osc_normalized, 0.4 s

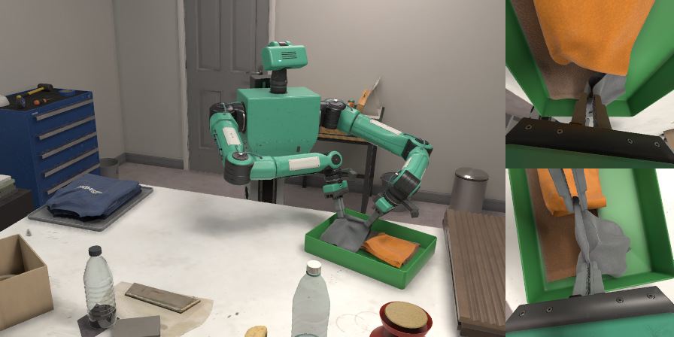R 496 127 902, 38 13 -92, 60 -79 14, 3. L 585 198 903, -33 -41 -85, 60 -79 14, 11. Base. Camera 1968 -614 1687, -90 24 -35, 25 97 2

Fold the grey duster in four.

[-0.034, 0.044, -0.030, -0.019, -0.017, 0.001, 1.00, -0.032, 0.043, -0.032, -0.017, -0.016, 0.002, 0.89, 0.000, 0.000, 0.000]
